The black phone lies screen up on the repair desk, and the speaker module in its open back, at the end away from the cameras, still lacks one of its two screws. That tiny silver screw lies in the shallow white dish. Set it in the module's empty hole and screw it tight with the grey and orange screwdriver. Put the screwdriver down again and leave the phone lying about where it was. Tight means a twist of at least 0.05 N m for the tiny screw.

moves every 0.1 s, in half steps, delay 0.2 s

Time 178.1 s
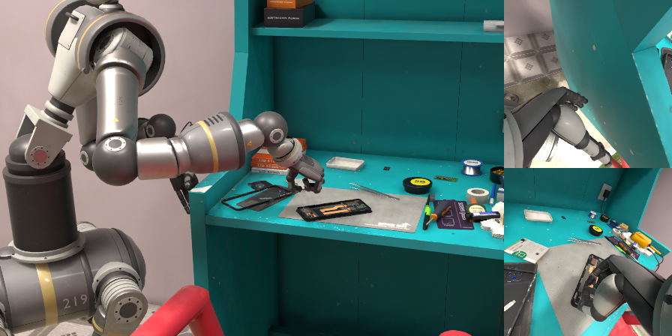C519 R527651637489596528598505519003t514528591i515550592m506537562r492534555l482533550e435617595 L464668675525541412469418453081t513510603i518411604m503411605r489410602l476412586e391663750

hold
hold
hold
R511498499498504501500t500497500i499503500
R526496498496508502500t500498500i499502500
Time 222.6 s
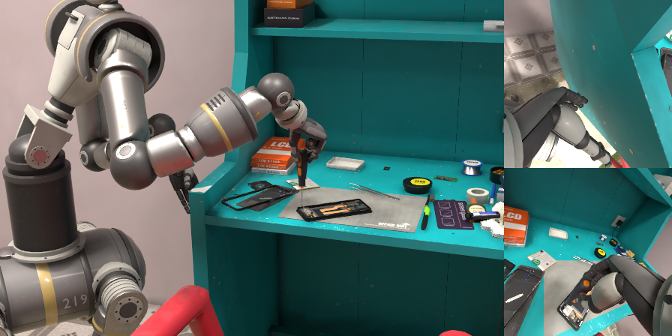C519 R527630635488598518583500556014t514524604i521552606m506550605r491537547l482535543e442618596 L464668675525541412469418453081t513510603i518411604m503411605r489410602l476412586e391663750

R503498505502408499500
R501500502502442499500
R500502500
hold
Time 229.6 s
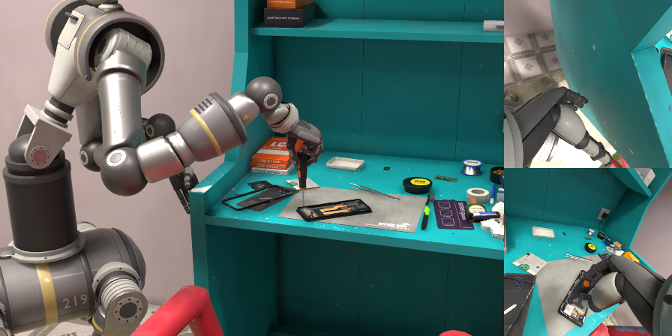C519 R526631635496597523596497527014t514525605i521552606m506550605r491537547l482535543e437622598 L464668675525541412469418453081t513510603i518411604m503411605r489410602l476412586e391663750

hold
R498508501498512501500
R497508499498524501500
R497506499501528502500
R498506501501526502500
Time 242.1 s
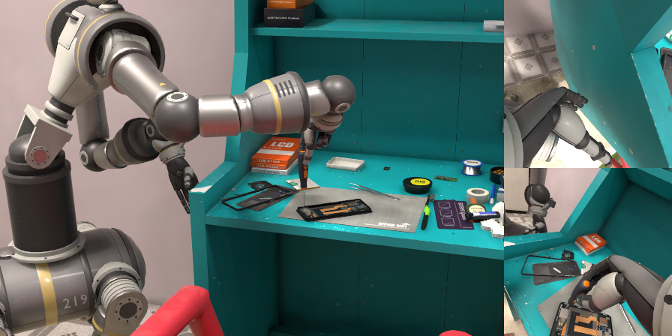C519 R528631636477597502498498600014t513525605i521552606m506550605r491537547l482535543e466595596 L464668675525541412469418453081t513510603i518411604m503411605r489410602l476412586e391663750

hold
hold
R498502501
hold
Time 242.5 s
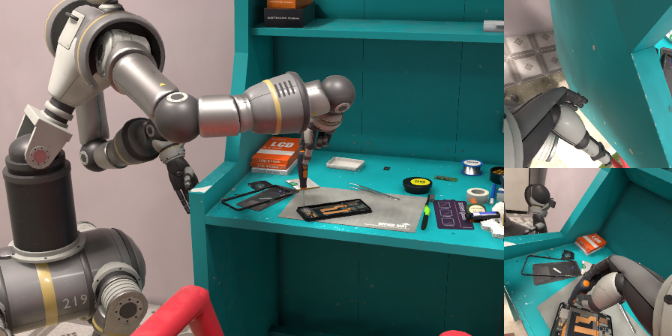C519 R527631636477597501498498600014t514525605i521552606m506550605r491537547l482535543e466595596 L464668675525541412469418453081t513510603i518411604m503411605r489410602l476412586e391663750

hold
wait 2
R500502500
R500506500
R500508500
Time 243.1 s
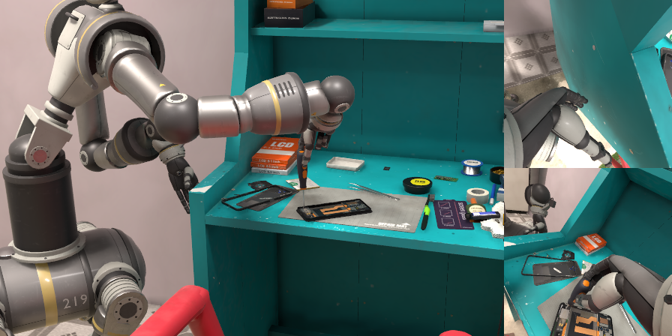C519 R527631636477597501498498600014t514525605i521552606m506550605r491537547l482535543e465596596 L464668675525541412469418453081t513510603i518411604m503411605r489410602l476412586e391663750

R499508498
hold
Rt501511497
hold
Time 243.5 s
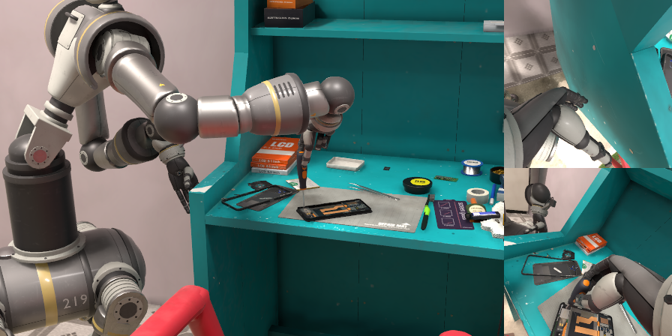C519 R527632636477597502498498600014t514525605i521553606m506550605r491537547l482535543e465596596 L464668675525541412469418453081t513510603i518411604m503411605r489410602l476412586e391663750

R500506500
R500500500
R500496500
R500496500
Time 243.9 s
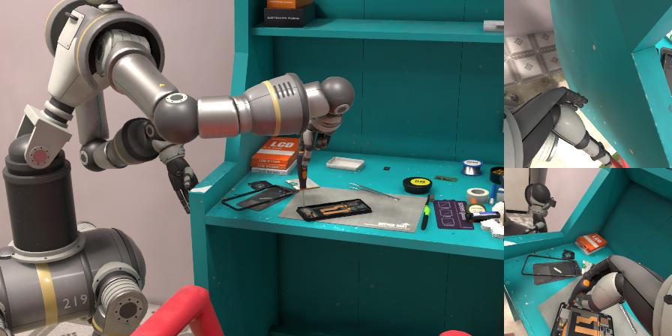C519 R527632636477597501498498600014t514525605i521552606m506550605r491537547l482535543e465596596 L464668675525541412469418453081t513510603i518411604m503411605r489410602l476412586e391663750

hold
hold
hold
R500502500
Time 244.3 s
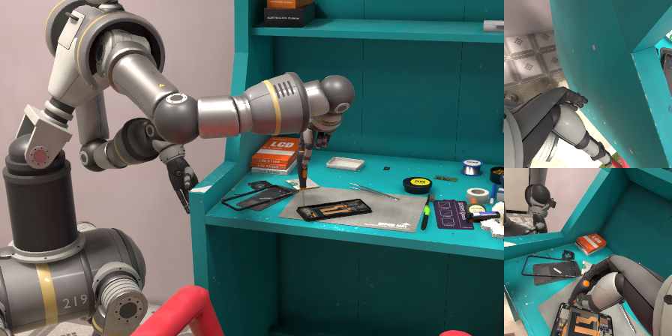C519 R527631636477597501498498600014t513525605i521552606m506550605r491537547l482535543e465596596 L464668675525541412469418453081t513510603i518411604m503411605r489410602l476412586e391663750

R500504500
R500508500
R500508500
R500508500
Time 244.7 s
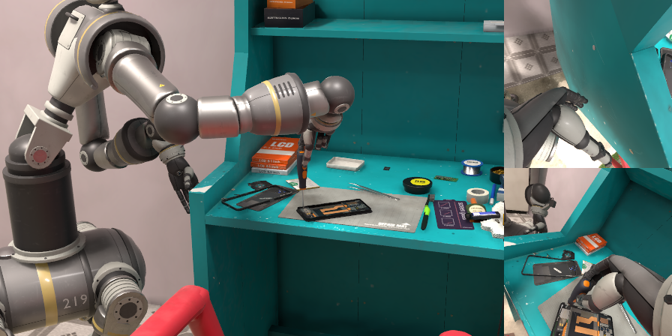C519 R527632636477597501498498600014t513525605i521552606m506550605r491537547l482535543e465596596 L464668675525541412469418453081t513510603i518411604m503411605r489410602l476412586e391663750

hold
hold
R499508498500526500500
R498508496500552500500
R497508495500564500500
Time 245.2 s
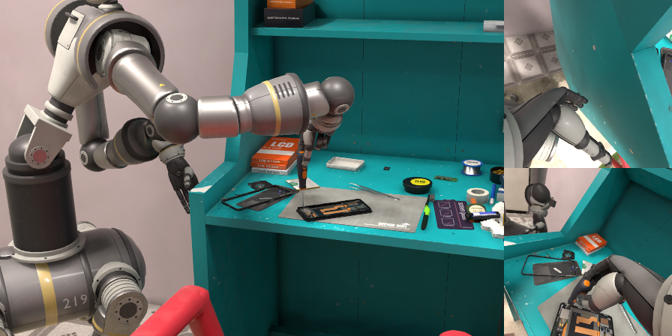C519 R527632636477597502500498600014t513525604i521552606m506550605r491537547l482535543e465596596 L464668675525541412469418453081t513510603i518411604m503411605r489410602l476412586e391663750

R498508496500564500500
R496508497501564502500
R496508497501566502500e443538498
R496506497500566500500e444532500
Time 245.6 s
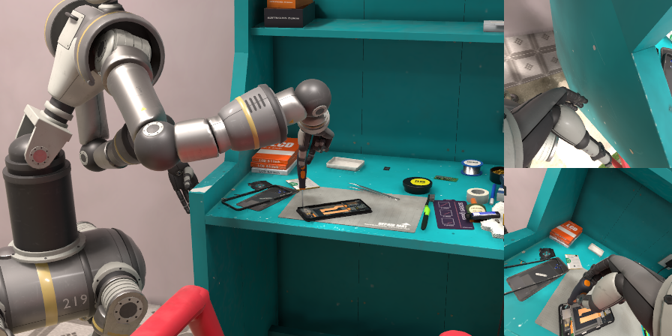C519 R527632636481597513549498587014t513525604i521552606m506550605r491537547l482535543e452611596 L464668675525541412469418453081t513510603i518411604m503411605r489410602l476412586e391663750

R496506497500564500500
R497508499500564500500
R496508500500564500500t504511497
R496506500501564502500
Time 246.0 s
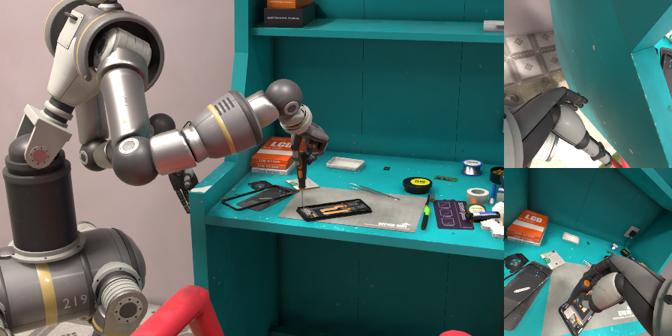C519 R526632636490597520584497554014t513525604i521552606m506550605r491537547l482535543e442617596 L464668675525541412469418453081t513510603i518411604m503411605r489410602l476412586e391663750

R497506499501564502500
R497508499500564500500
R496508502500564500500
R496506502498566501500
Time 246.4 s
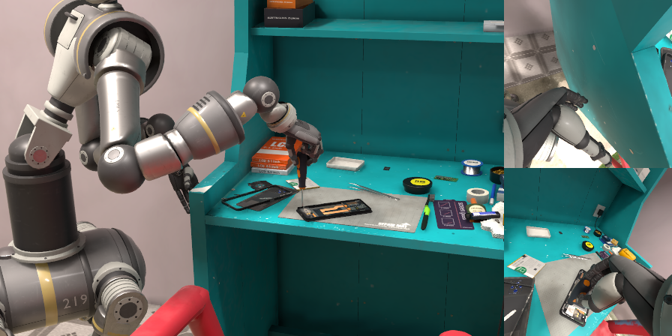C519 R526632636499597523599498516014t514525604i521552606m506550605r491537547l482535543e436620597 L464668675525541412469418453081t513510603i518411604m503411605r489410602l476412586e391663750

R496506502498566501500
R497506504500564500500
R497508504501564502500
R499508503501564502500
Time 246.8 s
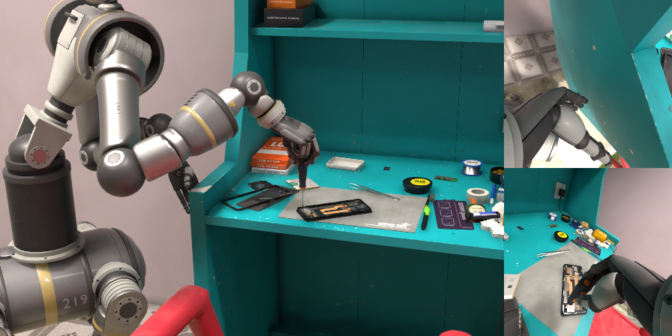C519 R526632636510597521595497469014t514525604i521553606m506550605r491537547l482535543e436622598 L464668675525541412469418453081t513510603i518411604m503411605r489410602l476412586e391663750

R499506503500560500500
R500506500500538500500
R500506500
hold
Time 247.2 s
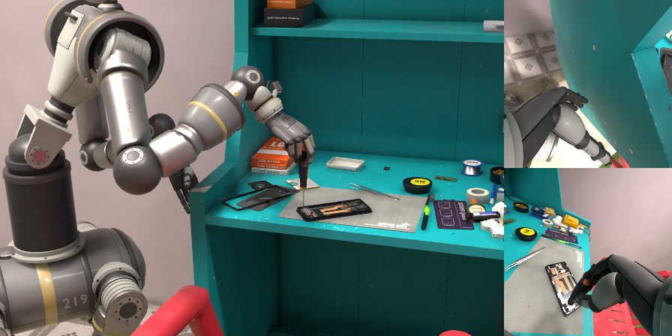C519 R526632637518597515573497432014t514525604i521553606m506550605r491537547l482535543e443622599 L464668675525541412469418453081t513510603i518411604m503411605r489410602l476412586e391663750

R500506500498502501500
hold
hold
R500496500501500502500
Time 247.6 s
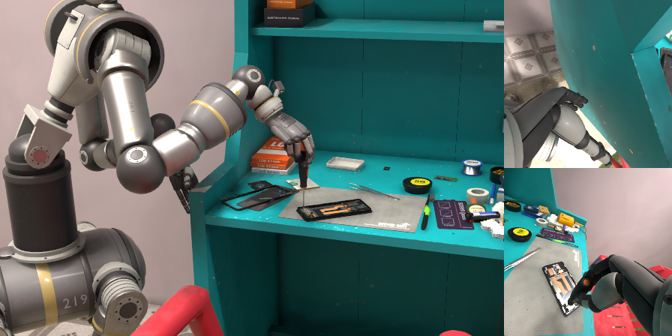C519 R526632637518597514571497430014t514525604i521553606m506550605r491537547l482535543e445622599 L464668675525541412469418453081t513510603i518411604m503411605r489410602l476412586e391663750

R500488500501492502500
R503490496500452500500
R502496495500408500500t501511497
R504498494500390500500
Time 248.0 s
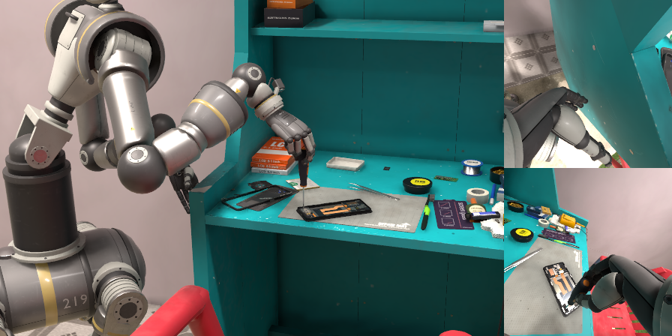C519 R526630637515597517581498441014t514525605i521553606m506550605r491537547l482535543e443622598 L464668675525541412469418453081t513510603i518411604m503411605r489410602l476412586e391663750

R504498495499388498500
R505500497499388498500
R505500497500388500500e537472490
R506500499500386500500
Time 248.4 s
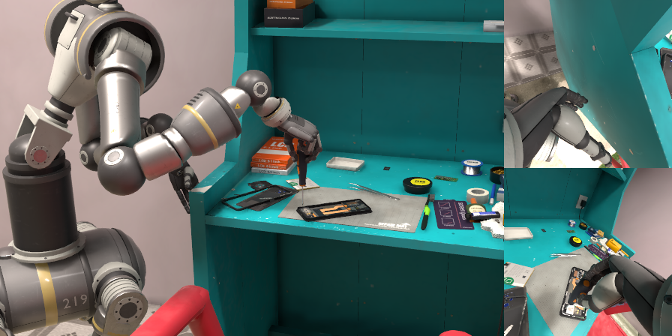C519 R526630636497597522598498520014t513525604i521553606m506550605r491537547l482535543e437620596 L464668675525541412469418453081t513510603i518411604m503411605r489410602l476412586e391663750

R505500502502382499500
R505500504502382499500
R505500504502386499500
R503500501501422497500
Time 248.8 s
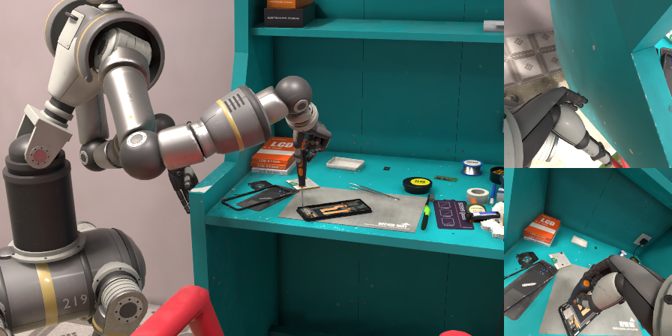C519 R527630636482597515558498582014t513525604i521553606m506550605r491537547l482535543e448613595 L464668675525541412469418453081t513510603i518411604m503411605r489410602l476412586e391663750

R502500499499468498500
R498502501500494500500
hold
hold
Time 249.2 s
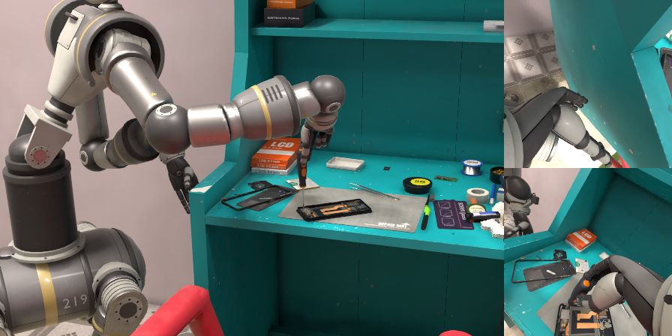C519 R527630636478597505515498599014t513525604i521553606m506550605r491537547l482535543e461600595 L464668675525541412469418453081t513510603i518411604m503411605r489410602l476412586e391663750

Rt504511497i497489496
R500500500
R504500503498494501500
R507500505496486505500
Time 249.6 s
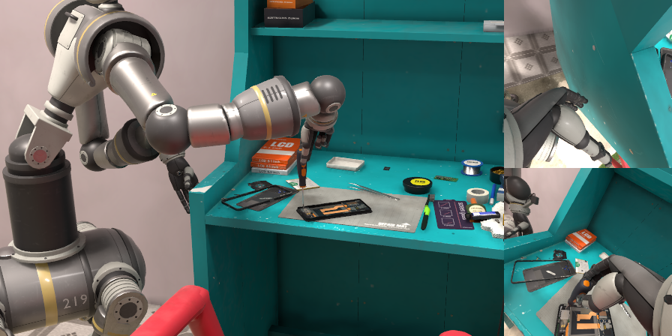C519 R527630636478597506515497599014t513525604i521553606m506550605r491537547l482535543e461600595 L464668675525541412469418453081t513510603i518411604m503411605r489410602l476412586e391663750

R507502505496482505500
R504502503499482503500
R500502500500488500500t501511497i498490497
hold
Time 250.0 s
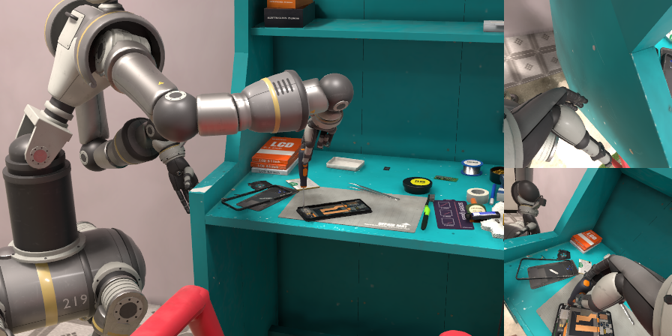C519 R528630637475597501503500600014t514525605i520553606m506550605r491537547l482535543e466593596 L464668675525541412469418453081t513510603i518411604m503411605r489410602l476412586e391663750

hold
hold
R500500504i498489496
hold
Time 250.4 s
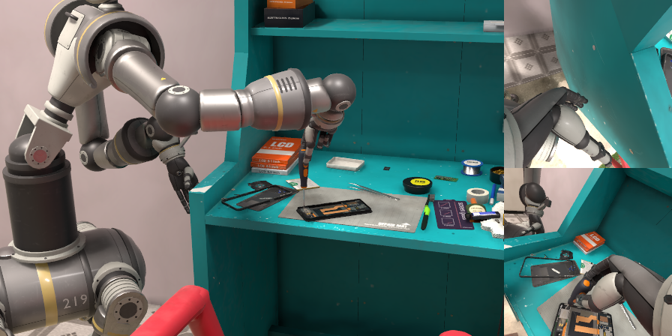C519 R528631637475597500501500600014t513525604i520553606m506550605r491537547l482535543e466592596 L464668675525541412469418453081t513510603i518411604m503411605r489410602l476412586e391663750

R500500504
hold
R500500500
hold
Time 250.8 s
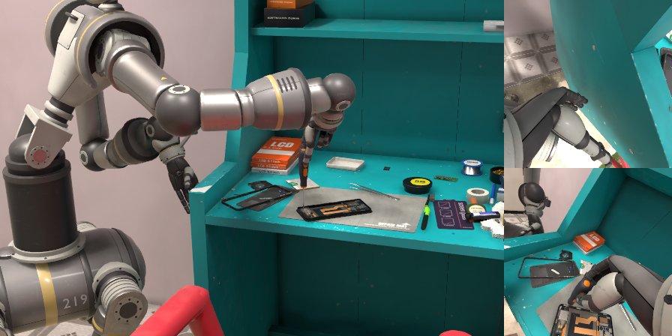C519 R528631637475597500502500600014t513525604i519553606m506550605r491537547l482535543e466592596 L464668675525541412469418453081t513510603i518411604m503411605r489410602l476412586e391663750

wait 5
R502502499
hold
R502500499t501510497i499490497
hold
hold
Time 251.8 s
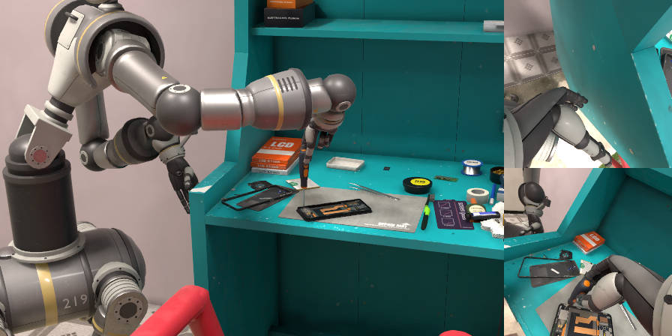C519 R528631637475597500502500600014t513525604i519553606m506550605r491537547l482535543e467591596 L464668675525541412469418453081t513510603i518411604m503411605r489410602l476412586e391663750

R499498498i498489496
hold
hold
hold
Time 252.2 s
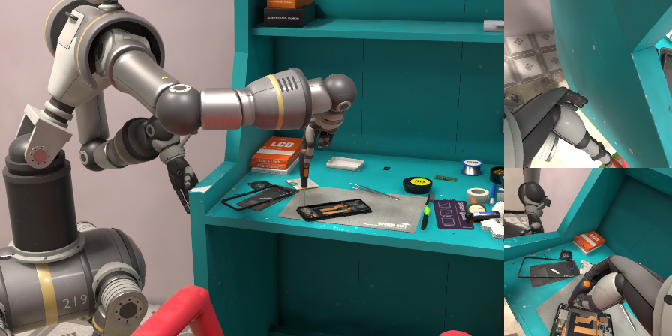C519 R528631637475597500502500600014t513524604i520553606m506550605r491537547l482535543e466592596 L464668675525541412469418453081t513510603i518411604m503411605r489410602l476412586e391663750

R500502500
R500504500
R500508500
R500510500
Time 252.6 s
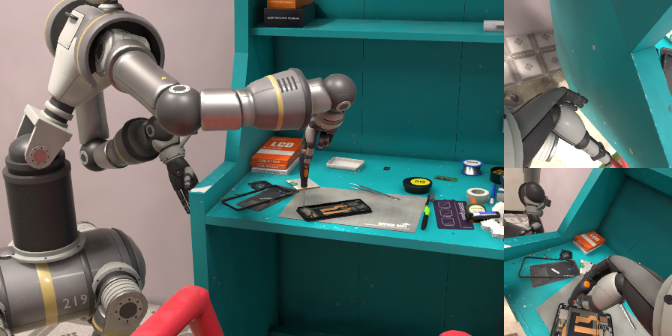C519 R528631637475597500502500600014t512524604i520552606m506550605r491537547l482535543e466592596 L464668675525541412469418453081t513510603i518411604m503411605r489410602l476412586e391663750

hold
hold
R500502500
R499496498500502500500
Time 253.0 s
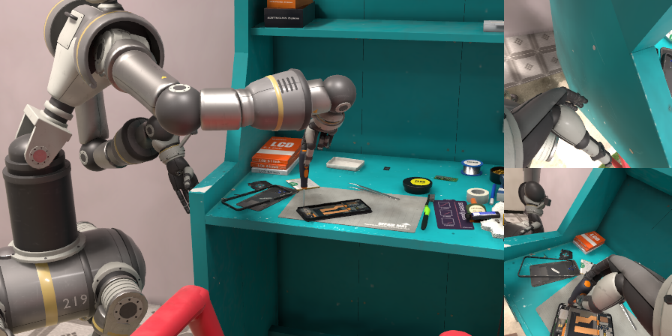C519 R528632637475597500501500600014t513524604i519552605m506550605r491537547l482535543e467591596 L464668675525541412469418453081t513510603i518411604m503411605r489410602l476412586e391663750

R501496497500514500500
R501496497500526500500
R501498497500522500500
hold
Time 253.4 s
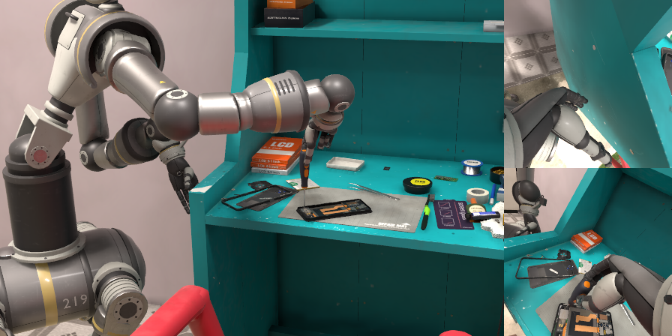C519 R528631637475597503511500599014t512524604i519552605m506550605r491537547l482535543e464596595 L464668675525541412469418453081t513510603i518411604m503411605r489410602l476412586e391663750

hold
hold
R497500499
R496500497
hold
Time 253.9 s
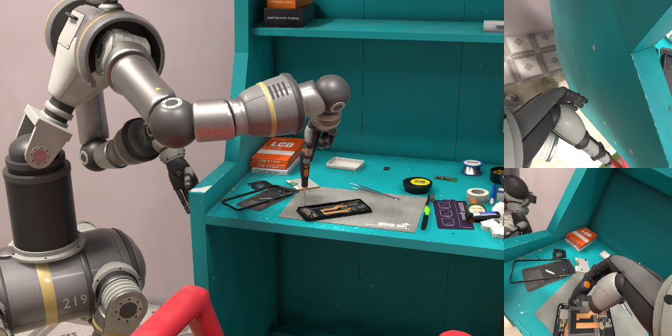C519 R528631637475597504515500599014t512524604i519552605m506550605r491537547l482535543e463598595 L464668675525541412469418453081t513510603i518411604m503411605r489410602l476412586e391663750

hold
R500502500
hold
hold
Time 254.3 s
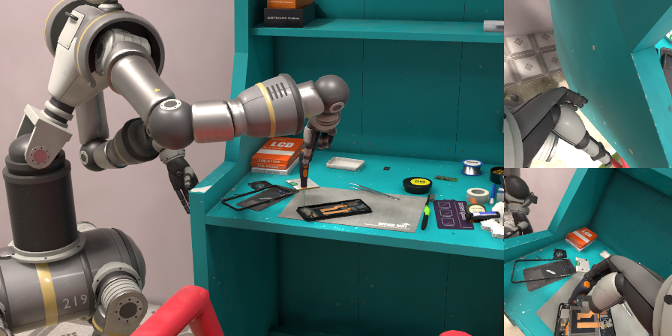C519 R528631636475597504515500599014t512524604i519552605m506550605r491537547l482535543e463598595 L464668675525541412469418453081t513510603i518411604m503411605r489410602l476412586e391663750

hold
hold
R501500502
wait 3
R500498500
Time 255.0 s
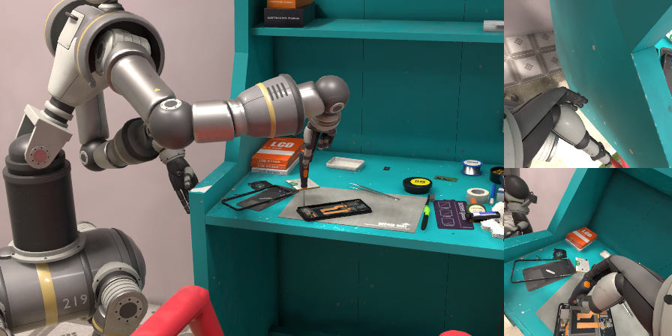C519 R528631636475597504515500599014t512524604i519552605m506550605r491537547l482535543e463598595 L464668675525541412469418453081t513510603i518411604m503411605r489410602l476412586e391663750

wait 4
R497502499
hold
R500500500
hold
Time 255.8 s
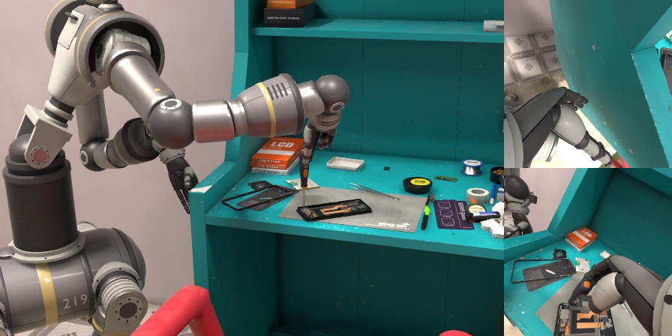C519 R528631636475597504515500599014t512524604i519552605m506550605r491537547l482535543e463598595 L464668675525541412469418453081t513510603i518411604m503411605r489410602l476412586e391663750

Rt503512497i499491497m500500501
hold
hold
hold
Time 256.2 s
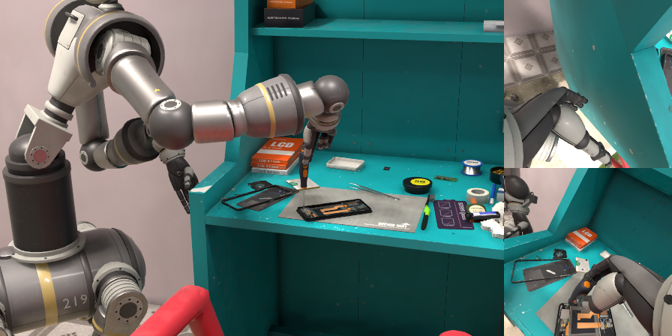C519 R528631636475597504515500599014t512524604i520552605m506550605r491537547l482535543e463598595 L464668675525541412469418453081t513510603i518411604m503411605r489410602l476412586e391663750

hold
R503498501
R504498500
R504500500i498490497m500499499
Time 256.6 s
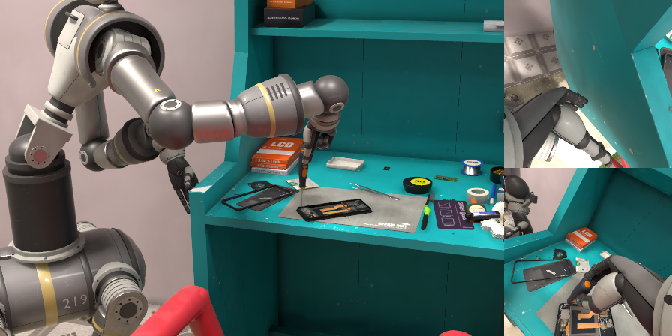C519 R528631636475597504515500599014t513524604i520552606m506550606r491537547l482535543e463598595 L464668675525541412469418453081t513510603i518411604m503411605r489410602l476412586e391663750

R505502502
hold
R503502501
hold
